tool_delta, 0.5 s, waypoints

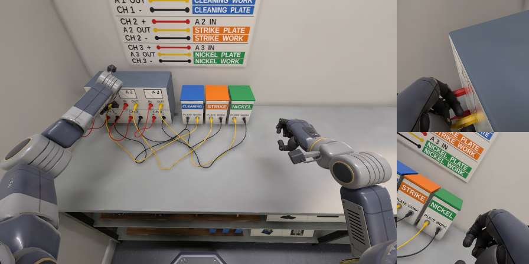R 273 402 362, -15 87 47, 0 -48 88, 10, tips 18 29 106, 17 65 108, 6 43 74, -10 40 66, -22 40 59. L -420 464 608, 3 90 44, 100 -3 1, 8, tips 19 -30 107, 18 -62 108, 7 -44 65, -10 -42 58, -22 -41 52. Base. Head 0 46. Camera 581, 0 72 70, 100 0 0

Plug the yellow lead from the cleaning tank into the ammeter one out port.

R500500500500500500501i500500500m500500499r500501500l500500500 L500500500500500500499t499500500i500499500m499500509r500501508l501502507 B500500500 E500500
